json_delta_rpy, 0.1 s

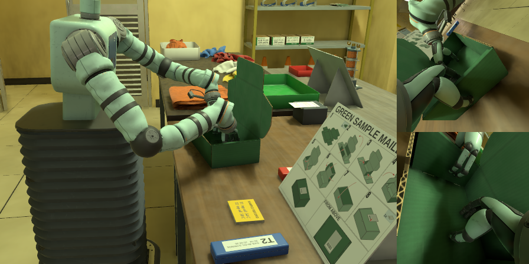R 497 -81 15, 1 0 -100, 55 84 0, 44, tips 12 11 105, 18 68 105, 3 68 105. L 454 58 41, 1 -1 -100, -23 97 -1, 25, tips 13 -20 103, 18 -56 104, 3 -61 104. Base. Camera 298 -1348 564, 6 93 -35, 100 -7 0

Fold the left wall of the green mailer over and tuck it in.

{"right": {"grip": 0.56, "thumb": {"thumb_x": -0.3, "thumb_y": 0.9, "thumb_z": -0.5}}, "left": {"position": {"x": -0.6, "y": 2.9, "z": 1.3}, "rotation": {"roll": -1.6, "pitch": -0.3, "yaw": 0.0}, "grip": 0.00}}
